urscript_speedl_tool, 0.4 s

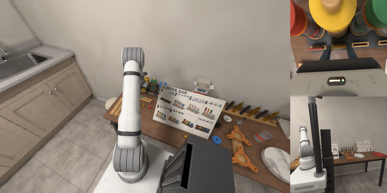R -16 706 763, 13 94 30, 92 0 -39, 49. Base. Head -66 47. Camera 757, 0 73 68, 100 0 0

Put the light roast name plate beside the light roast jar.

speedl(in_tool([-0.010, 0.000, 0.025, 0.00, 0.00, 0.00]), a=5)
rq_move(165)
set_base([0.000, 0.000, 0.000])
set_head([0.00, 0.00])
